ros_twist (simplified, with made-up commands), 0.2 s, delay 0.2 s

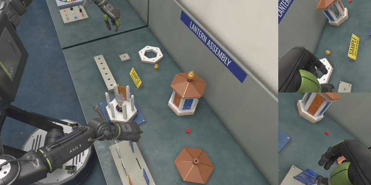R 550 -268 903, 6 2 -100, 95 31 6, 18, tips 15 30 124, 24 64 125, 7 63 125, -10 41 66, -21 39 60. L 500 339 1011, 0 0 -100, -87 50 0, 12, tips 15 -27 125, 15 -66 125, 6 -43 74, -10 -40 66, -22 -39 59. Base. Camera 547 -664 1731, 6 60 -80, 100 -10 0

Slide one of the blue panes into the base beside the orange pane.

right_twist: {linear: {x: 0.000, y: 0.002, z: -0.016}, angular: {x: 0.00, y: 0.00, z: 0.00}}
right_gripper: {position: 0.018}
right_thumb: {thumb_x: 0.000, thumb_y: 0.000, thumb_z: 0.000}
right_index: {index_x: 0.000, index_y: 0.000, index_z: 0.000}
right_middle: {middle_x: 0.000, middle_y: 0.000, middle_z: 0.000}
right_ring: {ring_x: 0.000, ring_y: 0.000, ring_z: 0.000}
right_little: {little_x: 0.000, little_y: 0.000, little_z: 0.000}
left_twist: {linear: {x: 0.000, y: 0.000, z: 0.000}, angular: {x: 0.00, y: 0.00, z: 0.00}}
left_gripper: {position: 0.012}
left_thumb: {thumb_x: 0.000, thumb_y: 0.000, thumb_z: 0.000}
left_index: {index_x: 0.000, index_y: 0.000, index_z: 0.000}
left_middle: {middle_x: 0.000, middle_y: 0.000, middle_z: 0.000}
left_ring: {ring_x: 0.000, ring_y: 0.000, ring_z: 0.000}
left_little: {little_x: 0.000, little_y: 0.000, little_z: 0.000}
cmd_vel: {linear: {x: 0.000, y: 0.000}, angular: {z: 0.00}}
